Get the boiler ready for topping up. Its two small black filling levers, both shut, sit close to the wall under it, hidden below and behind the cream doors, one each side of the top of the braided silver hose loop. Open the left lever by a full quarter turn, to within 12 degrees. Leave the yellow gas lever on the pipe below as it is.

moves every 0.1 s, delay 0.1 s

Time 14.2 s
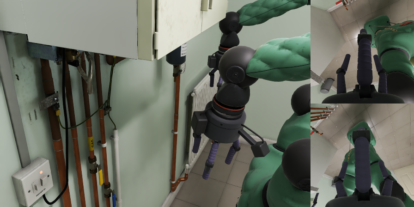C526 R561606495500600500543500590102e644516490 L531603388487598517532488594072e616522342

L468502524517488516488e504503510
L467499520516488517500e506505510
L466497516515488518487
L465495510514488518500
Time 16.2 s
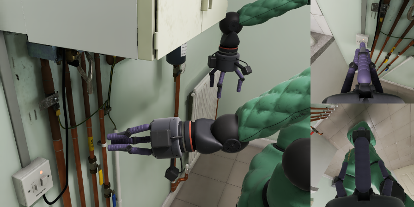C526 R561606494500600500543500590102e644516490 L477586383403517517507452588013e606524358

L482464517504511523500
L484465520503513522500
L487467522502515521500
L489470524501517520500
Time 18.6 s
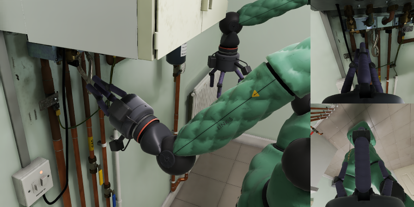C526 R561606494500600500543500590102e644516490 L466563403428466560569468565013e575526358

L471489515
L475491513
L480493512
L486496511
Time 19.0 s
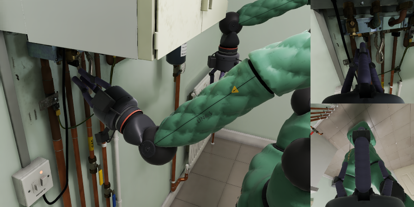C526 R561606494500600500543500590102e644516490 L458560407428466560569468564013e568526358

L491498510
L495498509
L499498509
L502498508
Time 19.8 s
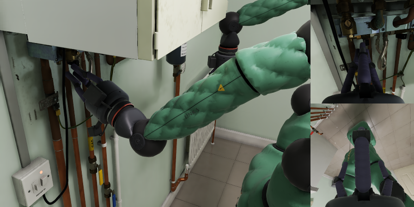C526 R561606494500600500543500590102e644516490 L453559412427466560569467565013e565527358

L506499512
L505499512
L505499512
L504499513
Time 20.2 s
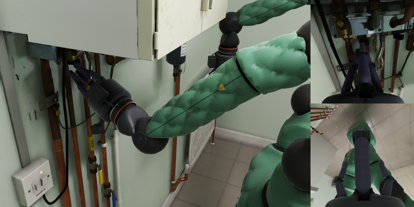C526 R561606494500600500543500590102e644516490 L453559415427466559568467565013e565527359

L502498512
L499498510
L498498510
L497498509
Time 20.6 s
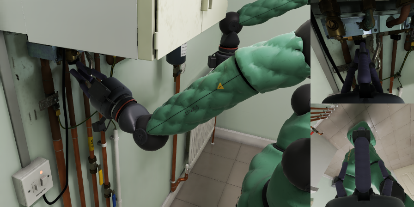C526 R561606494500600500543500590102e644516490 L454559418428466560569467565013e565527359

L496498508
hold
hold
hold
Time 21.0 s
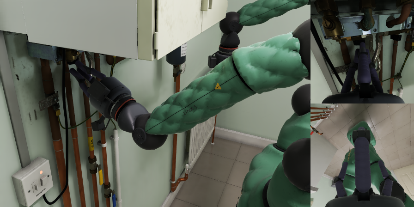C526 R562606494500600500543500590102e644516490 L453559419428466560569468565013e563528359

L504497502
L512497497
L522500490
L532505480
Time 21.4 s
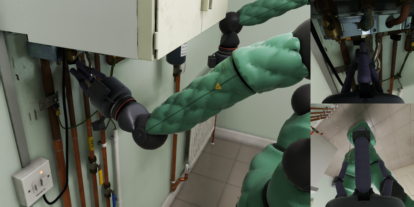C526 R561606494500600500543500590102e644516490 L454559419428466560569468565013e564528359

L541511471
L547518466500500500540
R501499500 L550523463500501500540e533500502
L551525463500501500540
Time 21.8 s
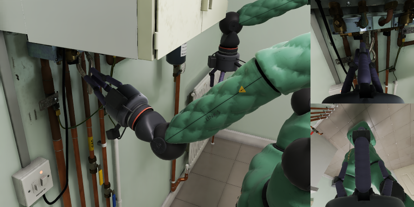C526 R561606494500600500543500590102e644516490 L463561413428466560569468565013e574526358

L547523466500500501540
L541520471500500501540
L528513481500500501540
L515506490500500500540
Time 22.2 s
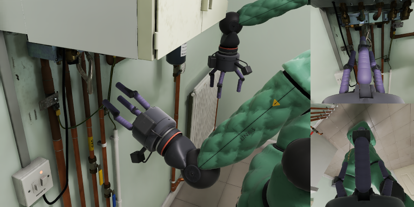C526 R561606495500600500543500590102e644516490 L480570400428466560569468565052e582526360

L507501496501501500540
L503500498501501500540
L502499499500500500534
L501499499500500500500
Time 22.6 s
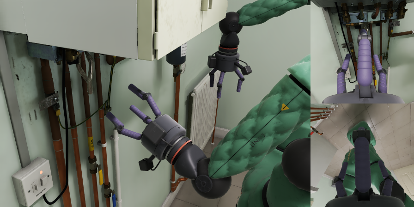C526 R561606495500600500543500590102e644516490 L483572398428466560569468564076e584526360

hold
hold
hold
hold
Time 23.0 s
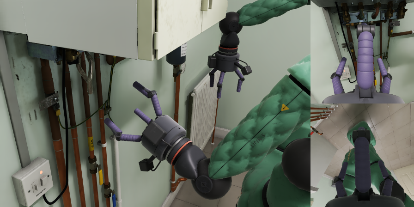C526 R561606495500600500543500590102e644516490 L483572397428466561569468564102e584526360

hold
hold
hold
hold
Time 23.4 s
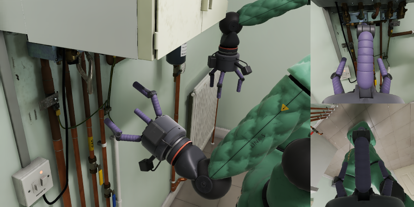C526 R561606495500600500543500590102e644516490 L483572397428466561569468564102e583526360

done
